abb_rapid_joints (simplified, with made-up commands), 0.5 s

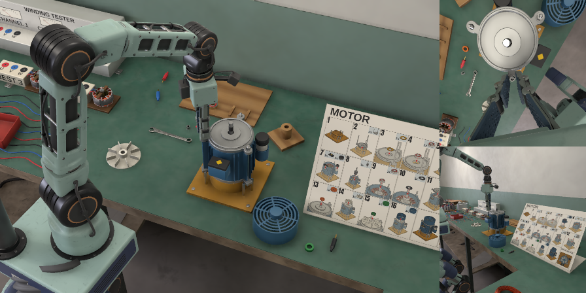R joints 21 4 5 114 0 61 27, 399 -112 209, 0 0 -100, -69 -72 0, 16. Torso joints 296. Camera -557 -752 1358, 58 36 -73, 51 -86 -2
MoveAbsJ [21.3,4.5,4.6,114.2,-0.4,61.3,27.3], v10, fine, tool0;
g_MoveTo 16.0;
Set_torso [295.8];

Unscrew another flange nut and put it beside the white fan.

MoveAbsJ [19.5,4.4,2.7,114.2,-0.3,61.4,60.6], v20, fine, tool0;
g_MoveTo 0.0;
